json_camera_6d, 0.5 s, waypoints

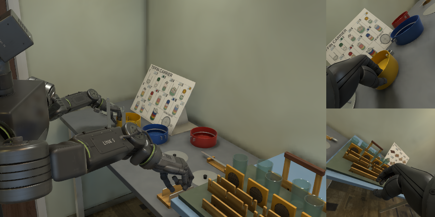R 39 205 923, 19 89 41, 96 -25 11, 19, tips 13 24 105, 20 55 106, 6 55 106, -8 33 56, -18 33 50. L -241 70 1866, 20 87 45, -91 33 -24, 0, tips 13 -31 105, 18 -44 106, 3 -43 106, -11 -45 102, -24 -54 92. Base. Camera 820, 2 -93 -38
{"right": {"position": [0.039, 0.205, 0.923], "rotation": [-0.200, -0.371, 0.907, 0.962, -0.251, 0.109], "gripper": 0.019, "thumb": [0.013, 0.024, 0.105], "index": [0.020, 0.055, 0.106], "middle": [0.006, 0.055, 0.106], "ring": [-0.008, 0.033, 0.056], "little": [-0.018, 0.033, 0.050]}, "left": {"position": [-0.241, 0.070, 1.866], "rotation": [0.356, 0.363, -0.861, -0.913, 0.331, -0.238], "gripper": 0.000, "thumb": [0.013, -0.031, 0.105], "index": [0.018, -0.044, 0.106], "middle": [0.003, -0.043, 0.106], "ring": [-0.011, -0.045, 0.102], "little": [-0.024, -0.054, 0.092]}, "base": [0.000, 0.000, 0.000]}

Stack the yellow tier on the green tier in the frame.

{"right": {"position": [0.039, 0.205, 0.923], "rotation": [-0.200, -0.372, 0.906, 0.962, -0.251, 0.109], "gripper": 0.018, "thumb": [0.013, 0.024, 0.105], "index": [0.020, 0.055, 0.106], "middle": [0.006, 0.055, 0.106], "ring": [-0.008, 0.033, 0.056], "little": [-0.018, 0.033, 0.050]}, "left": {"position": [-0.243, 0.050, 1.844], "rotation": [0.356, 0.364, -0.861, -0.912, 0.336, -0.235], "gripper": 0.000, "thumb": [0.016, -0.056, 0.092], "index": [0.016, -0.027, 0.098], "middle": [0.004, -0.036, 0.102], "ring": [-0.010, -0.040, 0.100], "little": [-0.023, -0.051, 0.091]}, "base": [0.000, 0.000, 0.000]}
